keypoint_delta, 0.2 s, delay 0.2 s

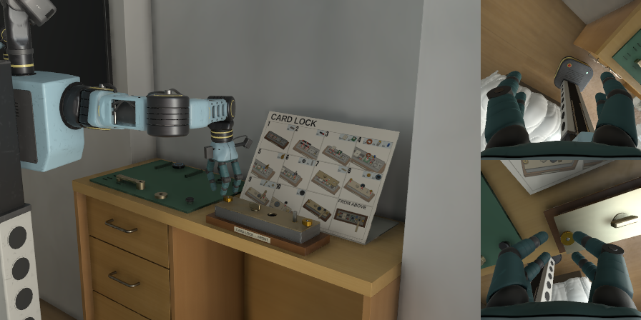R -43 519 1555, 4 100 2, 52 0 -85, 35, tips 19 -26 131, 19 25 131, -19 25 131, -19 -25 131. L -719 356 1912, 0 100 0, 100 0 -8, 112, tips 19 66 131, 19 -66 131, -19 -66 131, -19 66 131. Base. Camera 613, 0 27 96, 100 0 0

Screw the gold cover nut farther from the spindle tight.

R501501498472499469514499544i500500500m500500500r500500500 L500500500 B500500500
